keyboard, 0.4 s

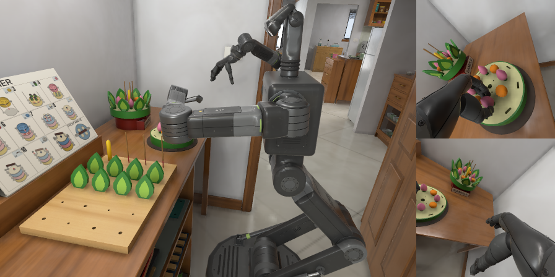R 88 264 1368, 0 100 0, -87 0 49, 96, tips 15 -12 123, 21 106 124, 4 106 125, -13 107 122, -28 104 102. L -135 456 1117, -1 100 1, 38 1 -92, 21, tips 16 -28 124, 23 -64 125, 7 -64 126, -10 -43 56, -22 -42 51. Base. Camera 536, 2 40 92, 100 -5 0

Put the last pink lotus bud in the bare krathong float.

L> f4 x15 thumb -1 3 1 index 0 -2 0 middle 0 -2 1
